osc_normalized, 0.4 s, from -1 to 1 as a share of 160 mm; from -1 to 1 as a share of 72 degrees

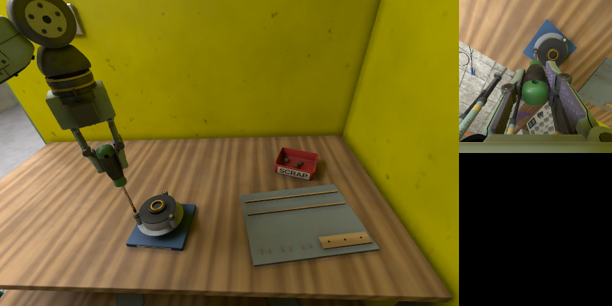R 607 196 253, 0 0 -100, 77 -64 0, 31. Base. Camera 359 -165 511, 75 30 -58, 33 -94 -6

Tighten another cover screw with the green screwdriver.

[0.010, -0.012, -0.009, 0.000, 0.000, 0.678, 0.64, 0.000, 0.000, 0.000]
